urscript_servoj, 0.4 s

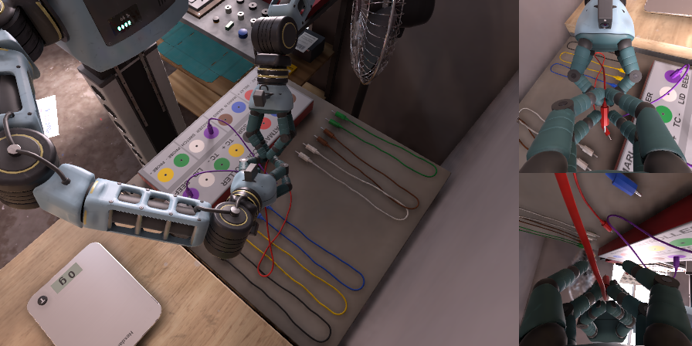R joints 85 33 -107 68 -22 68 -21, 504 -48 121, -29 81 -50, -90 -42 -16, 44, tips 19 -30 131, 19 30 131, -19 9 126, -19 -8 126. L joints 94 37 -104 114 -115 39 -69, 490 -30 147, 38 -56 -73, -90 -42 -15, 0, tips 19 5 130, 19 -8 130, -19 -13 131, -19 11 131. Torso joints 735. Base. Camera 745 -328 751, -34 35 -87, 77 64 -4
servoj([1.4835, 0.5836, -1.8615, 1.1784, -0.3847, 1.1912, -0.3698]) # right
rq_move(154) # right
set_thumb([0.019, -0.030, 0.131]) # right
set_index([0.019, 0.030, 0.131]) # right
set_middle([-0.019, 0.009, 0.126]) # right
set_ring([-0.019, -0.008, 0.126]) # right
servoj([1.6383, 0.6398, -1.8127, 1.9852, -2.0065, 0.6866, -1.1986]) # left
rq_move(255) # left
set_thumb([0.019, 0.005, 0.130]) # left
set_index([0.019, -0.008, 0.130]) # left
set_middle([-0.019, -0.013, 0.131]) # left
set_ring([-0.019, 0.011, 0.131]) # left
set_torso([0.735])
set_base([0.000, 0.000, 0.0000])

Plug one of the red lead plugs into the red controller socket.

servoj([1.4849, 0.5869, -1.8613, 1.1796, -0.3846, 1.1934, -0.3700]) # right
rq_move(155) # right
set_middle([-0.019, -0.008, 0.116]) # right
set_ring([-0.019, 0.009, 0.116]) # right
servoj([1.6955, 0.7154, -1.7932, 2.0715, -1.9419, 0.7527, -1.1924]) # left
rq_move(212) # left
set_thumb([0.019, 0.019, 0.131]) # left
set_index([0.019, -0.018, 0.131]) # left
set_middle([-0.019, -0.016, 0.131]) # left
set_ring([-0.019, 0.016, 0.131]) # left
